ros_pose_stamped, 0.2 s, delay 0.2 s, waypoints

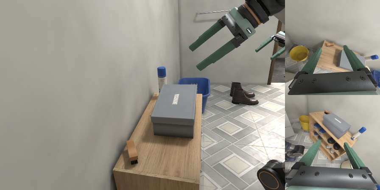R 377 -30 302, 22 84 -50, 96 -9 28, 80. L 196 600 450, 58 53 -62, 81 -42 40, 76. Camera -194 968 586, 82 -39 -42, -47 -87 -11
right_pose: {position: {x: 0.3765, y: -0.0304, z: 0.3023}, orientation: {x: -0.590, y: -0.634, z: -0.442, w: 0.235}}
right_gripper: {position: 0.0800}
left_pose: {position: {x: 0.1957, y: 0.6002, z: 0.4497}, orientation: {x: -0.723, y: -0.536, z: -0.434, w: 0.045}}
left_gripper: {position: 0.0757}

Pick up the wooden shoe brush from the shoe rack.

right_pose: {position: {x: 0.3767, y: -0.0305, z: 0.3023}, orientation: {x: -0.590, y: -0.634, z: -0.442, w: 0.235}}
left_pose: {position: {x: 0.2219, y: 0.6177, z: 0.4201}, orientation: {x: -0.772, y: -0.477, z: -0.416, w: 0.051}}
left_gripper: {position: 0.0660}
